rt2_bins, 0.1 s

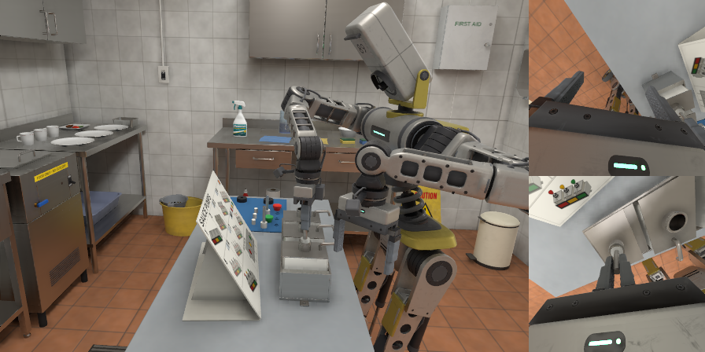R 359 128 196, -2 1 -100, -46 -89 0, 11. L 310 380 233, 1 0 -100, 55 -84 0, 110. Base. Camera 629 1033 607, -16 -94 -29, -99 16 2

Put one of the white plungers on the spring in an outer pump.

0 128 128 126 127 127 128 255 128 128 128 128 128 128 0 128 128 128
